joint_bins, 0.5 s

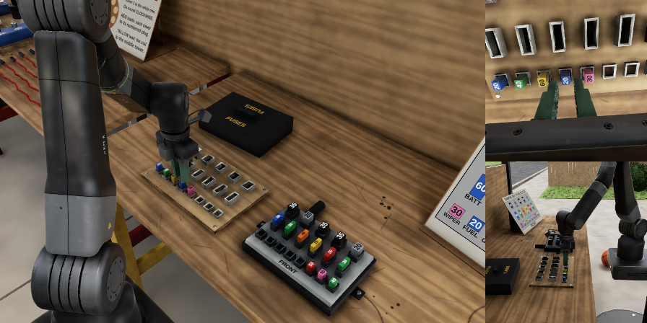R joints -38 32 103 0 44 38, 421 195 63, 0 0 -100, -1 -100 0, 20. Torso joints 449. Base. Camera -56 -493 795, 55 54 -64, 70 -72 -1

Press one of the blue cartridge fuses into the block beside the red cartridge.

128 137 130 128 116 128 46 128 128 128 128
